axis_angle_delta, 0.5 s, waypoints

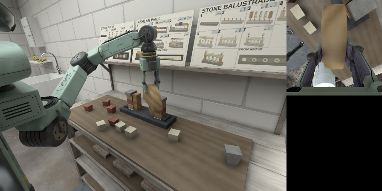R 655 -154 273, 0 0 -100, 82 -57 0, 44. Base. Camera 136 -551 498, 70 61 -37, 63 -77 -7

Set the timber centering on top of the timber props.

position: 8.3 11.6 0.3; rotation: 0.01 0.01 1.00 25.4; gripper: 3.8
base: 0.0 0.0 0.0
